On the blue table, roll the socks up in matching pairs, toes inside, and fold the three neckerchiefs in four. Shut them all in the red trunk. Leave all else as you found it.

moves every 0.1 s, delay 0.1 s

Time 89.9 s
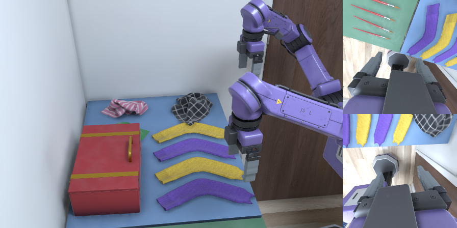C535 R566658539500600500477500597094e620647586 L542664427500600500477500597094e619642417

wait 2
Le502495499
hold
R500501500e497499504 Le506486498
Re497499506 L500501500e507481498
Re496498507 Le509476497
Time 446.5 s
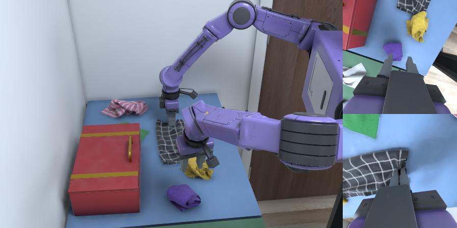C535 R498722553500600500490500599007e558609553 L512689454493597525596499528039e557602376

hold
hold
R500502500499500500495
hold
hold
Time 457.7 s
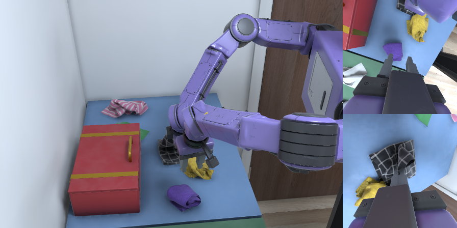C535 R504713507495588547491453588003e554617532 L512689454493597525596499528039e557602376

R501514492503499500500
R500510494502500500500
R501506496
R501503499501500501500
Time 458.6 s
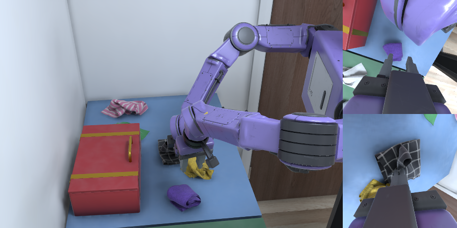C535 R505717505495587550491450586003e554621527 L512689454493597525596499528039e557602376

R500503497498500499500
R500505495
R500506494496500500500
R499505492491500499500
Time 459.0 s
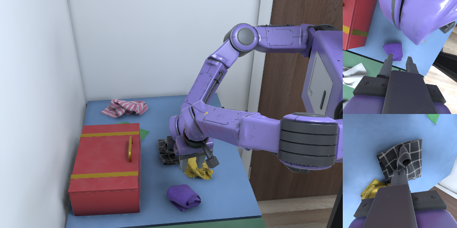C535 R505718503495588548490452587003e554622527 L512689454493597525596499528039e557602376

R499504492485500498511
R498503491481500498500e497500530
R497502491479500498514
R497501489478500498500
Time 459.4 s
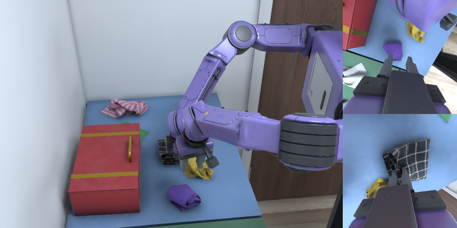C535 R504719500497595532490468594028e554622535 L512689454493597525596499528039e557602376

R497499488477500498507
R497497488477500498500
R497496488476500498507
R496495488476500497500
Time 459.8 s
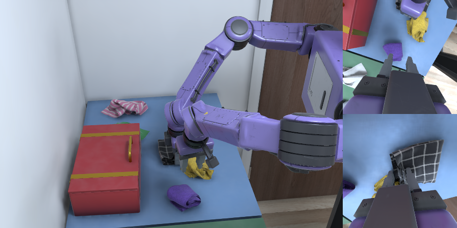C535 R503719497499600507489493599042e554622545 L512689454493597525596499528039e557602376

R496494489478500497508
R497486492484500498500e504505524
R498476495e505494518
R500469497496500500500e504487512
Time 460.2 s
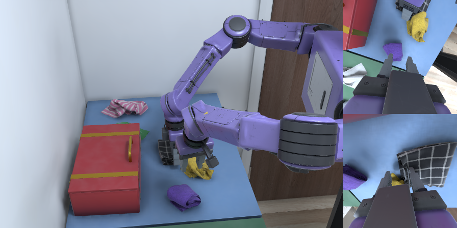C535 R502715494502599487489513599050e555624554 L512689454493597525596499528039e557602376

R501467497e504482507
R501475498e503486504
Re501494502
hold
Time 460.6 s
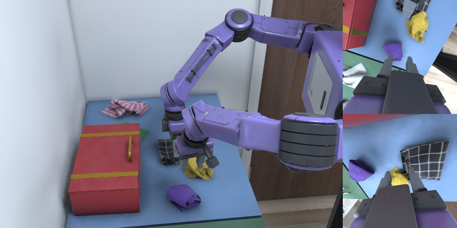C535 R502707493502599486489514598050e556619555 L512689454493597525596499528039e557602376

hold
hold
hold
R497494499503494501500 L498498498498500505497
R494488499506487503497 L496495496496501511500
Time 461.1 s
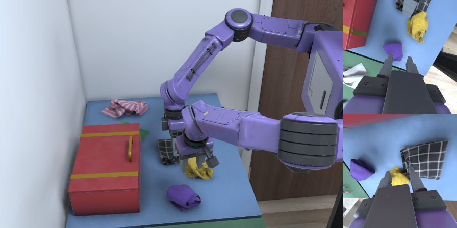C535 R502706493502599486489514598050e556619555 L512689454493597525596500528038e557602376

R491483498508482504500 L495493495494501515500
R490481498510480505500 L495492494493502517494
R490480497510480505500 L495492494493501517500e507486503
R489480498510479505500 L494492494493501517497
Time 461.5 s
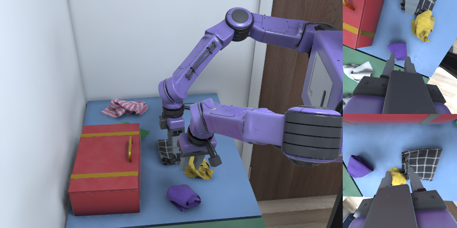C535 R499701493499600495471505595047e555617550 L510687453479596519595516526030e559596377

R489480498510479505500 L494492495493501517500
R489480497510479505500 L494492494493502517497
R489480497510479505500 L494492495493502517500
R489480497510479505497e500495488 L495492494493502517496
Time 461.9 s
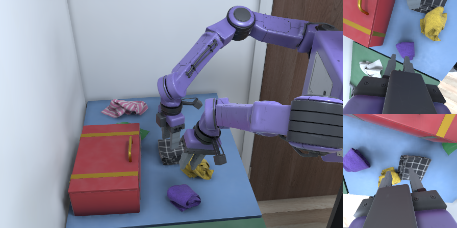C535 R496695492494600505449492586047e555614545 L508684451461591512591535523024e561592378

R489480497509480505500 L494491494493501517500
R488481497509480505500 L494491495493501517500
R486484496508480506500 L492491496494502518500
R483488494507479508500 L491492498496504519495
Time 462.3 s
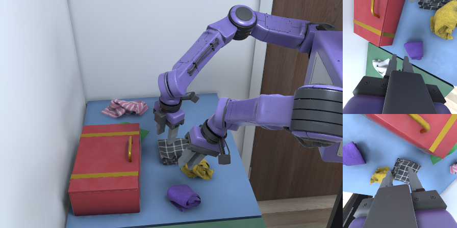C535 R492689491486598513432481571044e555612542 L506682449445583506583553518020e562589381

R481492492505479509500 L490493499497505520500e496506499
R480494491504479510500 L489493499497505521497e494509498
R479495491504479510500 L489493500497505521500
R480495491504479510497 L489492501497505521500
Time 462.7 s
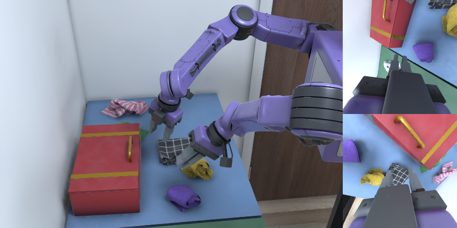C535 R486686488474595514420470552044e555612541 L503679448428570506570571512012e560591380

R480494491504479510500 L490492501497505520500
R480494491503479510500e499504503 L490492501498505520496
R480494490503479510500e499505504 L490492500498505520500
R480494490503480510500e499506504 L490492500498505521500
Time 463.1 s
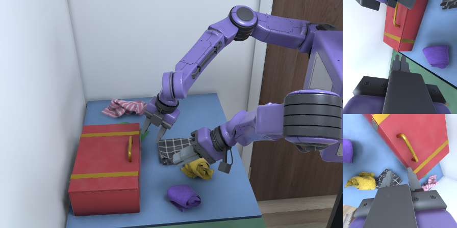C535 R480684486461591511414460531041e555613541 L500677448415552508553585506005e558595381

R480494490504480511500e499506504 L491491500497505521500
R480494490504479511500e499505504 L491491501497505521495
R481493489504479510500 L492491501497505521500
R482494490503480509500 L492492501497505520500
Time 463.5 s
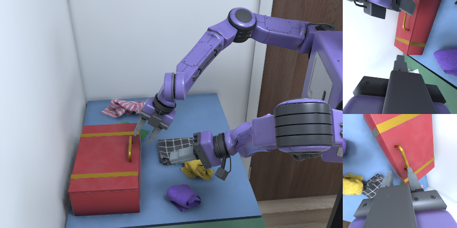C535 R473683482449586504415449510041e555615542 L497674448406532512533595501000e555600381

R487495492502486507500 L495494501498503514500
L497497500499502508500
hold
R500499500500499501500
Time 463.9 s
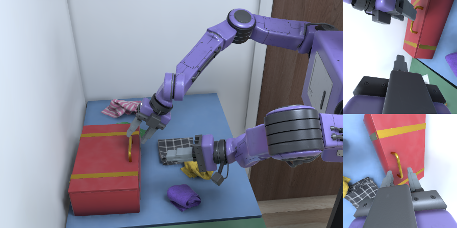C535 R469681480443582498418443496041e555615542 L495672449403518515518598498000e553603382

hold
hold
R494509500500500500496
R488518500500500500493
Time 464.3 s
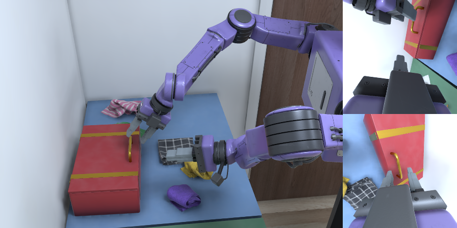C535 R469681480442582498418442496041e555615542 L495672449403518515517598498000e553603382

R483526499
R482527499
R487520500
R493512500
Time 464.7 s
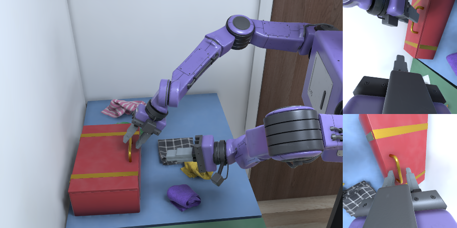C535 R464689480443582498418443495034e553622538 L495672449403518515518598498000e553603382

hold
hold
hold
hold
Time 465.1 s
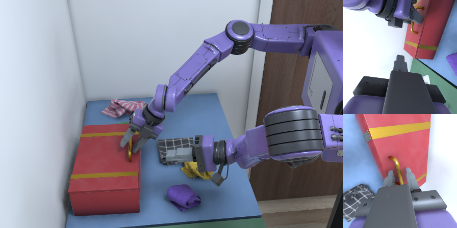C535 R463691480442582498418442496034e553623537 L495672449403518515517598498000e553603382

R500500500500500500495
hold
R501499500500500500495
hold
R500499500500500500495
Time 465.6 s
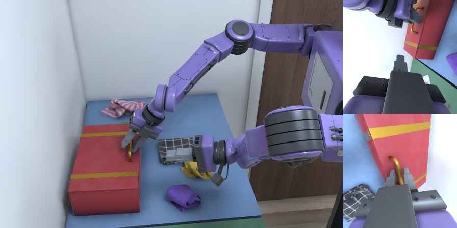C535 R463691480443582498418442496025e553623537 L495672449403518515517598498000e553603382

hold
R500500500500500500495
hold
R500500500500500500495
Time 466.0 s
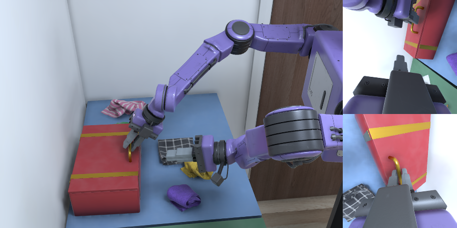C535 R463690480443582498418442496015e553623537 L495672449403518515518598498000e553603382

hold
R500499500500500500497
hold
hold
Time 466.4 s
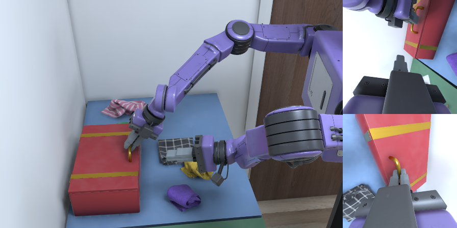C535 R463691480443582498418443496009e553623537 L495672449403518515518598498000e553603382

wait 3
R500500500
hold
R502500500
R505500500e501500507
R507499501
R509499501
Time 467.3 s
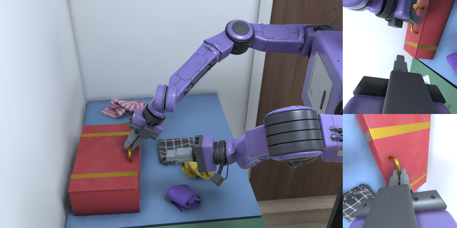C535 R464691480442582498418442496009e553623538 L495673449403518515518598498000e553603382

R510499501
R509499501
R509499500
R508499500
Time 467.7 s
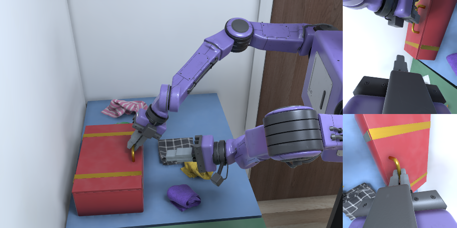C535 R466691480442582497418442496009e554621540 L495672449403518515518598498000e553603382

R509499500
R509499500
R509499501
R507499501
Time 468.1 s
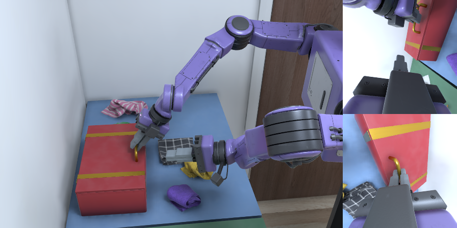C535 R469691480442582497418442496009e554620541 L495672449403518515518598498000e553603382

hold
hold
hold
hold
R501497500
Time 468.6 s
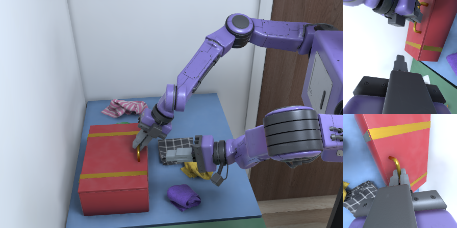C535 R470691480443582497418442496009e554619542 L495673449403518515518598498000e553603382

R500495500500500501500
R499492500
R499491499500500502500
R499491500500500502500
R499491500500500502500
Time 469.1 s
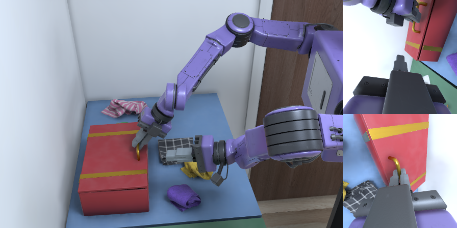C535 R469689480442581498419442496009e554618542 L495672449403518515518598498000e553603382

R498491500500500502500
R498490500500500502500
R498490500500500503500
R498491500
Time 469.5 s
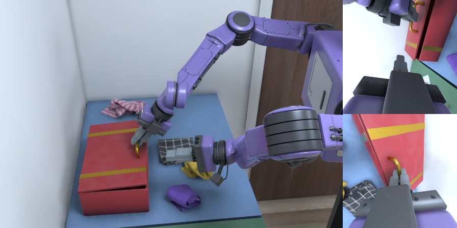C535 R469687480440580498420440496009e554617542 L495672449403518515518598498000e553603382

hold
hold
hold
hold
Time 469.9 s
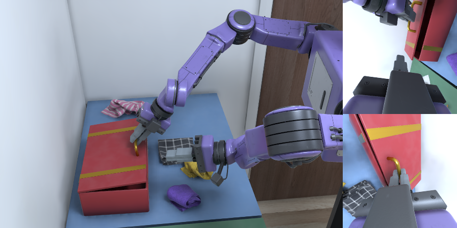C535 R468685480439579498421439496009e554616542 L495672449403518515518598498000e553603382

R496488499500499503500e500499502
R491479499500499505500
R487471499500499507500
R484468499500500508500 L499500500
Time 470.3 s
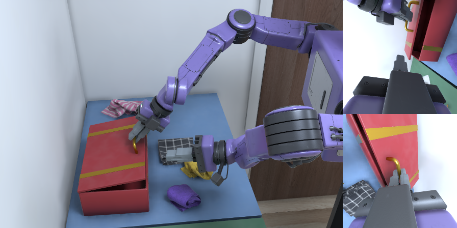C535 R466680480436577497423436496009e555615542 L495672449403518515517598498000e553603382

R481469499500500508500 L491499500
R480470499500499509500 L482499501
R478472499500499509500e500498495 L472499501
R476473499500499509500 L466500501
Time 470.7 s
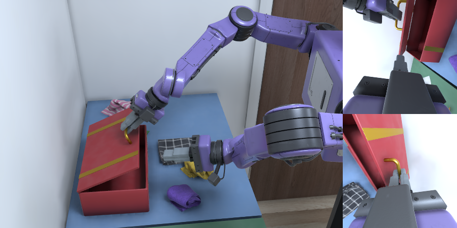C535 R460670480429571497430429496009e555612541 L490672449403518515517598498000e552602383

R476476499500499508500 L460499501
R477479499500499507500 L457499501
R484485499500499505500 L456499502
L458499502
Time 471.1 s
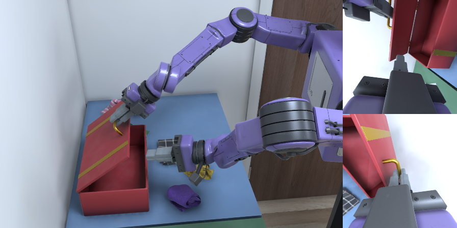C535 R453664479424565497435424497009e555613538 L477672449403517515517598498000e550601387

L460499502
R499498500 L464499501
L475499501
L486499500
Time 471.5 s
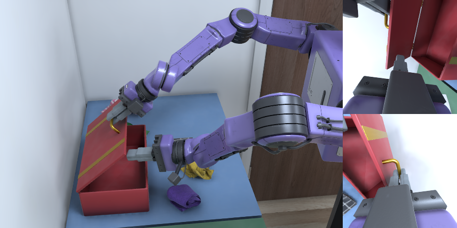C535 R452663479424564497436424497009e555613537 L465672450403518515517598498000e548602391

hold
hold
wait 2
L499498500
L497496500
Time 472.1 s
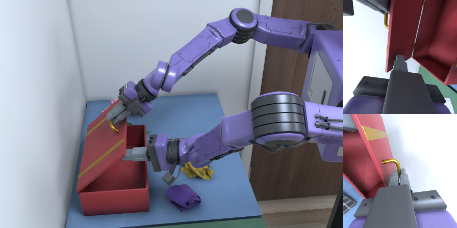C535 R452663479424564497436423497009e555613537 L464672450403518515518598498000e548602392

L496495500
L496494500
L497496500
hold
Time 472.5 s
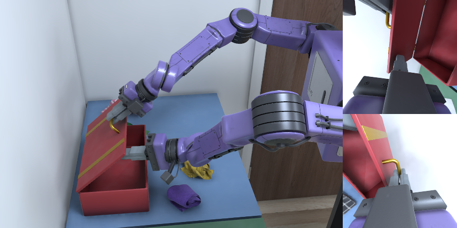C535 R452663479423564497436423497009e555613537 L463671450403518515518598498000e549601392

L501500500
hold
hold
hold
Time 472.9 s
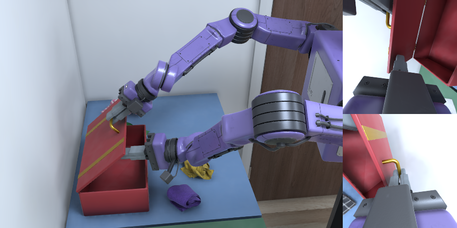C535 R452663479423564496436423497009e555613537 L463671450403518515518598498000e548601392

hold
hold
R500500500500500500503
hold
R500500500500500500514
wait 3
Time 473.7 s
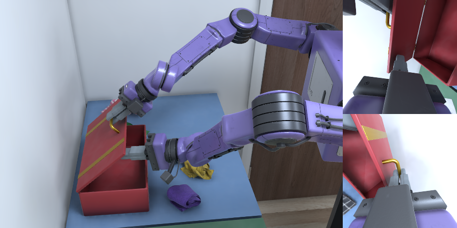C535 R452663479423564496436423497023e555613537 L463671450403518515518598498000e548601392

hold
R501499500
R504497500
R512490501
R519484502
R524479502
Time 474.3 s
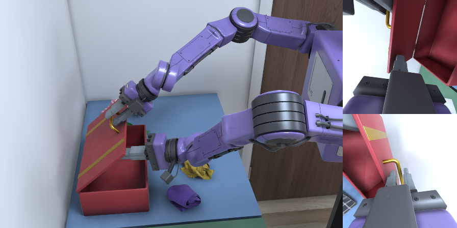C535 R454661479423564496436423497023e556610539 L463671450403518515518598498000e548601392

R527482506500500498503
R529493516500500493500e508484527
R531505527501500489500e508490533
R532514534501500486500e508495537
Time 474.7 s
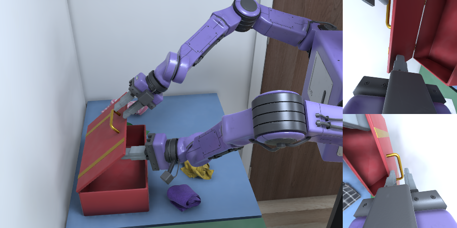C535 R461656481424565496435424497026e558605544 L463671450403518515518598498000e548601392

R533517537501500484500e509496537
R534518538501500483500e510497536
R534518538501500483504e511499535
R534518538501500483500
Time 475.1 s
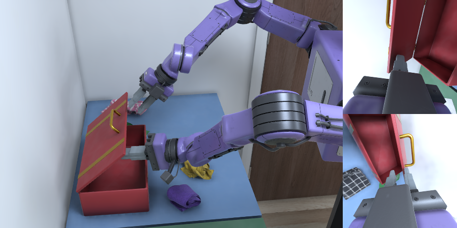C535 R472661493437578497422437496026e561603559 L463671450403518515518598498000e548601392

R530516534501500485500
R520511524
R511506512
hold
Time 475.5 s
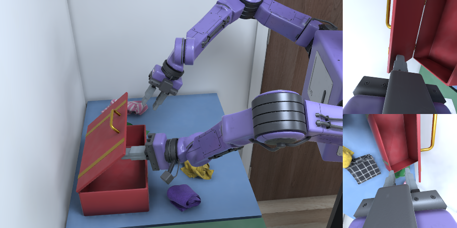C535 R480666502448585498415448495030e564603566 L463671450403518515518598498000e548601392

hold
hold
hold
hold
L496494500
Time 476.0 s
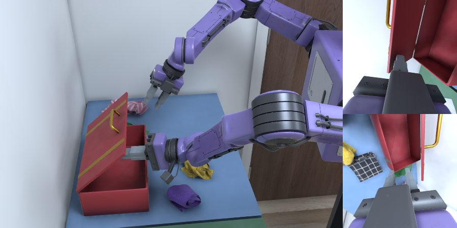C535 R481666504450586498414450495030e564603566 L463671450403518515518598498000e548601392

L491488500499500500500
L485482500499500499500
L481480499499500498500
L478478499499500498500
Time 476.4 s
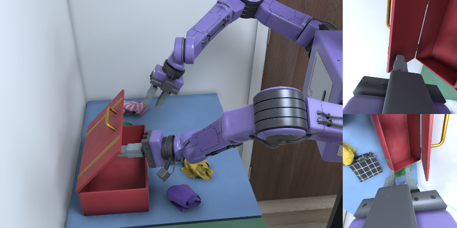C535 R481666503450586498414450495030e564603566 L460667449403519515518598497000e549599393

L476479499499500497500
L473480499500500497500
L472482499500500497500
L470483498500500497500
